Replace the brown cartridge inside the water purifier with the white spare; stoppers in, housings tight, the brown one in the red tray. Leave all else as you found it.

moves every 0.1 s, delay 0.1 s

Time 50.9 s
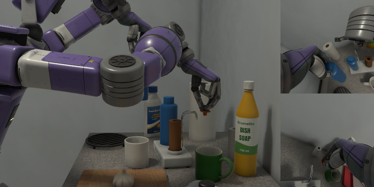C509 R550549492499600500593501464000t515538624i524555626m505552624r490543556e489520438 L498512526500600501412500452024t515474624i524434626m506435625r490457555e465473588

R546511508500523499500 Lt503476492i498515495
R540510507500519499500 L500499500499500500500t503475492m500509497
R528506505500514498500 Li498516495
R517504503500509498500
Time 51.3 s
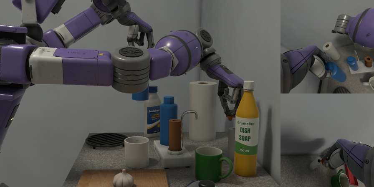C509 R567553495500600501578501438001t516538624i523556626m506552625r490543556e491517459 L498512526500600500412500452023t515474624i524435626m506435625r490457555e465473588

R509502501 Li497515495
Rt501513496i498489496m500499500 Lt503477493m500508497
Lt503478493i498514496
Ri498488495m500499499 L500500500m501507497
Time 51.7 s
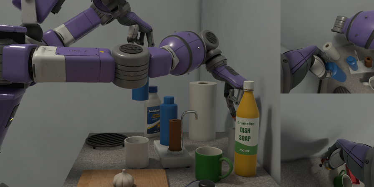C509 R568553495500600500577500437001t515538624i524555626m506553625r490543556e491516463 L498512526500600500412500452024t515474624i524434626m506435625r490457555e465473588

Rt501513495 Lt503479493
Lt503479494i497513496
Ri497492497m500494497 Lt503480494
Lt503481494
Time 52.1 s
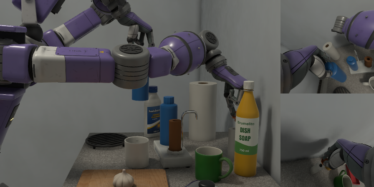C509 R569553495501600500577500437001t515538624i525554626m506554625r490543556e491516463 L498512526500600500412500452024t515473624i524434626m507435625r490457555e465473588

Li498513496m499507498
hold
Lt503477493i498515495m500508497
R498505499
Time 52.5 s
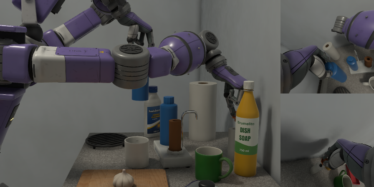C509 R568553495501600501577500437002t515538624i525555626m507553625r490543556e491516463 L498512526500600500412500452024t515474624i524434626m506435625r490457555e465473588

R497510499
R498514499
R499516500
R499516500
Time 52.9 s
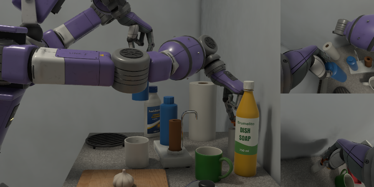C509 R568559495501600501577500437002t515538624i525555626m507553625r490543556e491520461 L498512526500600500412500452024t515474624i524434626m506435625r490457555e465473588

R499513500
R499512500
R500512500t501515494i497490496m499494497 Lt503478493
Rt501517494i497489496
